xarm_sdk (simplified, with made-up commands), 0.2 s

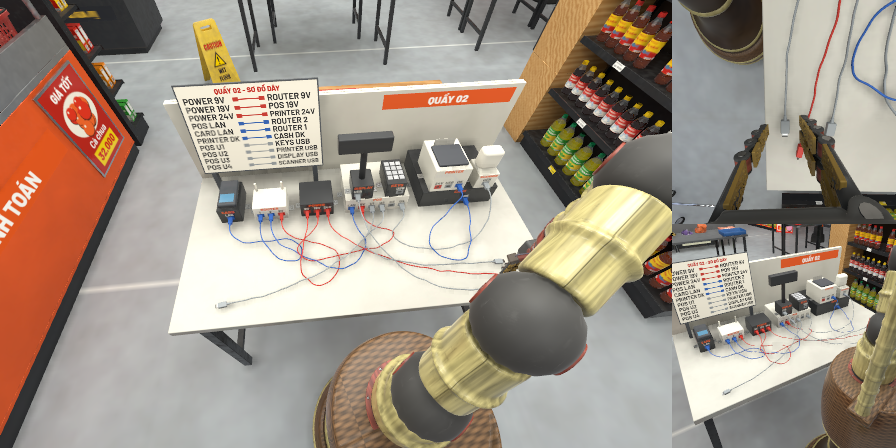R 204 -518 864, 0 -5 -100, 98 -20 1, 50. Base. Camera 40 157 1735, 54 -21 -82, -36 -93 0
arm.set_servo_cartesian([204.0, -518.1, 864.0, 179.7, 2.6, 78.5])
arm.set_gripper_position(321)
base.move(0.0, 0.0, 0.0)

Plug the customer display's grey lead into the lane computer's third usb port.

arm.set_servo_cartesian([203.7, -519.7, 859.0, 179.9, 3.1, 78.7])
